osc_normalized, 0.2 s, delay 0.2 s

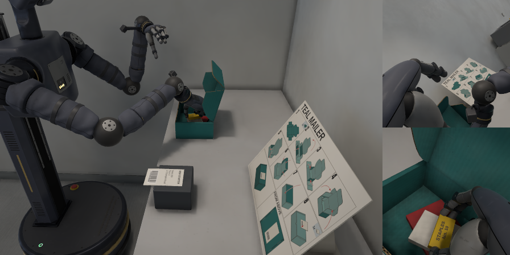R 628 92 806, -11 33 -94, 95 32 0, 50, tips 16 13 124, 24 77 125, 7 78 125, -10 43 56, -22 42 51. L 481 152 1079, 37 -60 -71, -37 60 -71, 96, tips 15 10 123, 23 -104 125, 6 -104 126, -10 -40 66, -21 -40 59. Base. Camera 664 -998 1380, -4 86 -51, 100 4 -1

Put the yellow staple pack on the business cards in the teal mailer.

[0.001, 0.002, -0.002, 0.000, 0.000, 0.000, 0.27, 0.000, 0.000, 0.000, 0.000, 0.000, 0.000, 0.000, 0.000, 0.000, 0.000, 0.000, 0.000, 0.000, 0.000, 0.000, 0.000, 0.000, 0.000, 0.000, 0.000, 0.000, -1.00, 0.000, 0.000, 0.000, 0.000, 0.000, 0.000, 0.000, 0.000, 0.000, 0.000, 0.000, 0.000, 0.000, 0.000, 0.000, 0.000, 0.000, 0.000]
